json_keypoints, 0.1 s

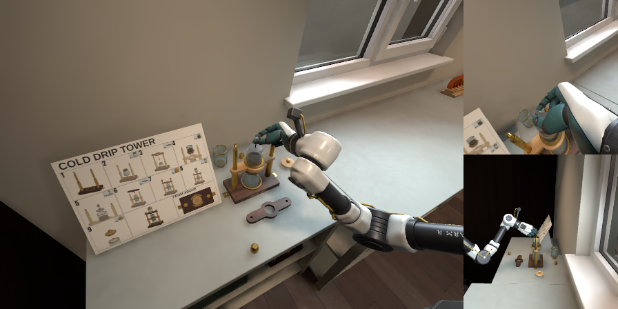R 586 -454 242, 83 -8 -56, -10 -99 0, 3, tips 16 34 124, 16 59 126, 6 44 67, -10 42 59, -21 41 54. Base. Camera 535 63 662, 19 -70 -69, -96 -27 1
{"arm": {"points": [487.1, -443.6, 309.0, 587.5, -442.3, 242.4, 585.2, -464.7, 242.3], "thumb": [15.6, 33.7, 124.2], "index": [16.2, 58.9, 125.8], "middle": [6.5, 43.5, 67.0], "ring": [-10.0, 41.6, 59.4], "little": [-21.3, 40.8, 54.0]}, "base": [0.0, 0.0, 0.000]}

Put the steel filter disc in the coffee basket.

{"arm": {"points": [487.7, -443.3, 304.7, 587.3, -443.7, 237.1, 585.3, -463.6, 237.2], "thumb": [16.2, 38.2, 123.0], "index": [16.8, 54.2, 124.5], "middle": [6.5, 43.5, 67.1], "ring": [-10.1, 41.6, 59.3], "little": [-20.9, 40.8, 54.1]}}
